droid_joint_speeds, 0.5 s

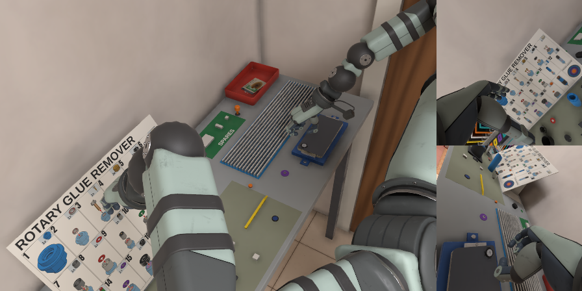R joints 97 77 49 120 19 11 -101, 409 -262 56, 4 2 -100, 77 64 4, 14, tips 14 20 91, 14 57 92, 5 37 62, -8 34 55. L joints 147 62 57 120 72 -1 -34, 467 292 331, 0 0 -100, -100 0 0, 81, tips 13 10 103, 18 -89 104, 3 -89 105, -11 -90 102. Torso joints 825. Base. Camera 90 513 879, 45 -54 -71, -83 -54 -11

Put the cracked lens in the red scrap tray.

[-0.04, 0.00, -0.03, -0.03, -0.06, -0.07, -0.12, 0.84, 0.001, 0.003, 0.001, -0.001, 0.004, 0.002, 0.000, 0.000, 0.000, 0.000, 0.000, 0.000, 0.00, 0.00, 0.00, 0.01, 0.00, 0.00, 0.00, 0.00, 0.000, 0.000, 0.000, 0.000, 0.000, 0.000, 0.000, 0.000, 0.000, 0.000, 0.000, 0.000, 0.000, 0.000, 0.000, 0.000]
